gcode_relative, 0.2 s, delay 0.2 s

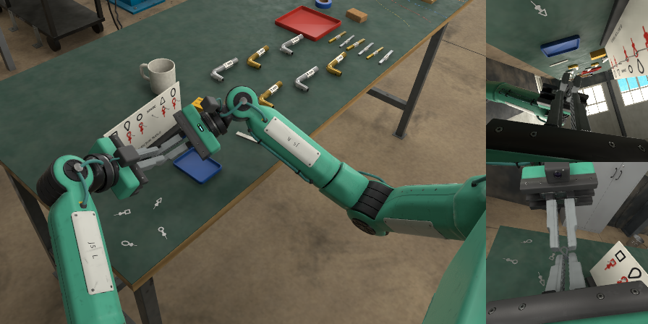R 712 -178 111, 41 84 -35, 84 -20 51, 7. L 703 -158 137, -5 -91 -40, 88 -23 41, 12. Camera 215 278 761, 38 -60 -71, -82 -56 4

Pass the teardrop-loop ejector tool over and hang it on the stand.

T1 G91 G1 X0.0 Y0.0 Z0.0 A0.0 B0.0 C0.0 S7.8
T2 G91 G1 X0.0 Y0.0 Z0.0 A0.0 B0.0 C0.0 S24.4
